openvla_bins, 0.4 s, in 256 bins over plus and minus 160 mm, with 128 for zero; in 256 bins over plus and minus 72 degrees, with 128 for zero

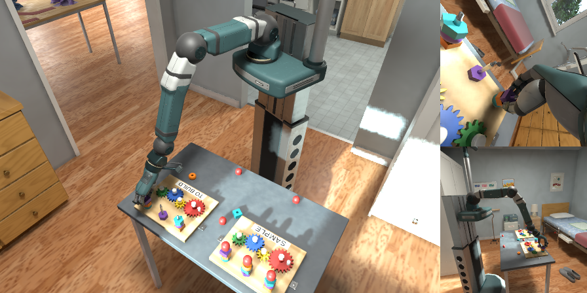R -289 203 1195, -19 64 74, -51 58 -63, 25, tips 14 25 124, 21 66 125, 4 65 125. Base. Camera 1020, -2 -74 -67

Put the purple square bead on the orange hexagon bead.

128 129 128 128 128 128 73 127 117 130 129 135 129 128 134 130 128 128 128
